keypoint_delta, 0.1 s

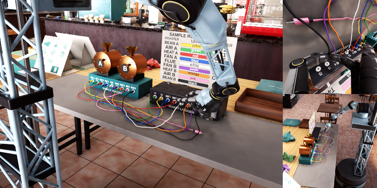R 296 520 1117, -21 76 61, -70 -55 45, 4, tips 0 -16 159, 30 107 171, 0 11 160, -30 94 176. Base. Camera 586, 1 36 93, 100 -3 0

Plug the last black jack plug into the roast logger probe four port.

R513511520498498503504503499t500515490i500501500m500477485 B500500500
